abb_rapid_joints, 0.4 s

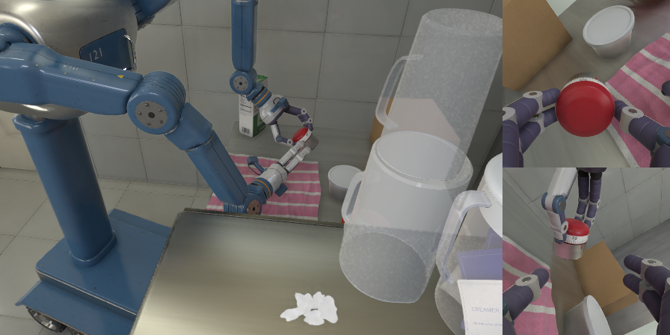R joints 86 -19 60 121 -77 -132, 605 165 103, 26 97 4, 44 -15 88, 82, tips 0 -50 145, 12 49 147, -12 49 146. L joints 125 11 123 1 48 47, 586 273 106, 75 6 -66, -31 -84 -44, 53, tips 0 35 145, 12 -35 146, -12 -35 146. Torso joints 665. Camera 809 -658 717, -30 73 -61, 92 38 1
T_ROB_R: MoveAbsJ [85.9,-18.8,59.7,121.4,-77.1,-131.8], vmax, fine, tool0;
T_ROB_R: g_MoveTo 82.1;
T_ROB_R: Set_thumb [0.0,-50.2,145.4];
T_ROB_R: Set_index [11.5,49.0,146.8];
T_ROB_R: Set_middle [-11.5,49.0,146.5];
T_ROB_L: MoveAbsJ [124.6,10.8,122.5,1.1,48.1,46.6], vmax, fine, tool0;
T_ROB_L: g_MoveTo 52.8;
T_ROB_L: Set_thumb [0.0,34.9,144.8];
T_ROB_L: Set_index [11.5,-35.0,146.3];
T_ROB_L: Set_middle [-11.5,-35.0,146.2];
Set_torso [665.2];

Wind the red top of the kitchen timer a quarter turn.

T_ROB_R: MoveAbsJ [86.9,-18.9,60.9,121.5,-77.5,-131.8], vmax, fine, tool0;
T_ROB_R: Set_thumb [0.0,-50.1,145.4];
T_ROB_R: Set_index [11.5,49.6,146.4];
T_ROB_R: Set_middle [-11.5,49.3,146.3];
T_ROB_L: MoveAbsJ [130.8,24.8,118.1,9.2,27.1,39.3], vmax, fine, tool0;
T_ROB_L: g_MoveTo 38.0;
T_ROB_L: Set_thumb [0.0,0.2,131.9];
T_ROB_L: Set_index [11.5,-6.2,138.3];
T_ROB_L: Set_middle [-11.5,-7.2,139.0];
